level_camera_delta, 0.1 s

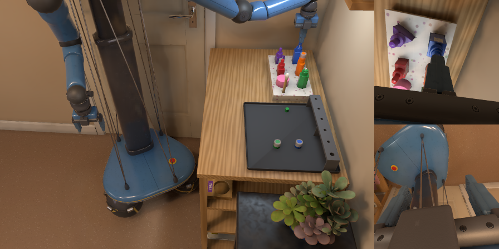R -475 1014 967, -4 99 13, -100 -3 -6, 94. L 506 836 1336, 0 100 1, 100 0 -10, 0. Base. Camera 1821, -3 72 69, 100 5 0

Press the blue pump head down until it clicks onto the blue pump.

R500500500 L500501500500500500500 B500500500
